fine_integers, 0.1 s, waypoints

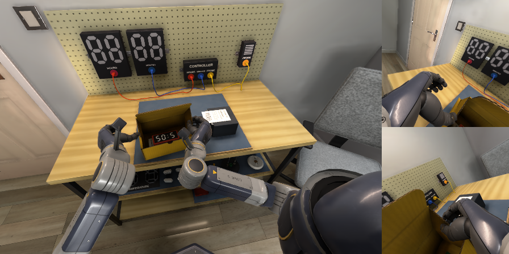R 527 -178 127, 94 16 -30, 21 -97 15, 0, tips 15 43 123, 21 59 125, 4 56 125, -13 54 122, -27 56 109. L 533 57 152, 70 -48 -53, -60 -79 -8, 65, tips 15 -7 124, 21 -87 125, 4 -87 125, -12 -87 122, -28 -89 109. Base. Head -20 46. Camera 108 -28 554, 66 -24 -72, -34 -94 0
52720,-17788,12651,-25003,-4029,-18505,0,1513,4343,12277,2115,5885,12452,444,5582,12498,-1276,5408,12168,-2748,5615,10948,53281,5719,15196,24025,-8657,13688,6492,1490,-678,12417,2104,-8667,12522,387,-8672,12499,-1235,-8678,12163,-2794,-8908,10929,0,0,0,-3451,7970

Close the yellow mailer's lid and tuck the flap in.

52758,-17781,12526,-25115,-4088,-18320,0,1521,5189,11955,2053,5323,12274,435,5066,12290,-1277,5400,12169,-2721,5624,10940,57346,7567,16264,23781,-9380,11811,6572,1499,-631,12405,2100,-8711,12519,393,-8661,12515,-1255,-8743,12201,-2781,-8926,10949,6,43,-4,-3331,7999
